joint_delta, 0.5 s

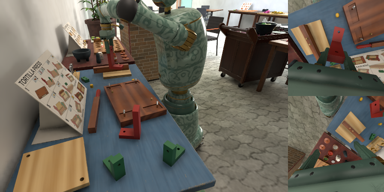R joints 154 54 -97 114 -101 138 -133, 372 -243 353, 0 0 -100, 57 82 0, 110. L joints 132 14 -103 93 149 -100 80, 481 19 214, 0 -1 -100, 42 91 -1, 44. Torso joints 222. Base. Camera 446 1053 483, -14 -85 -51, -98 18 -3

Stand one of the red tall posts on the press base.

R500498501500501500502500 L500502500502500500500490 B503520551
